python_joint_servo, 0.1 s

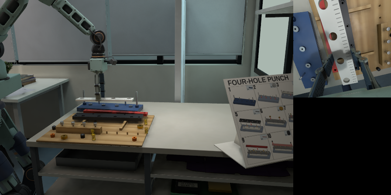R joints 17 39 21 98 -23 48 27, 542 -28 126, -1 -7 -100, -19 -98 7, 55. Torso joints 392. Base. Camera 684 -1317 439, 6 97 -25, 100 -7 -2
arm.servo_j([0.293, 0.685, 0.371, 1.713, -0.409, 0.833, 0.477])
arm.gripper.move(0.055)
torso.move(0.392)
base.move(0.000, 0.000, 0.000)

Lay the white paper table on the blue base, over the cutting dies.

arm.servo_j([0.155, 0.666, 0.356, 1.668, -0.394, 0.909, 0.622])
arm.gripper.move(0.046)
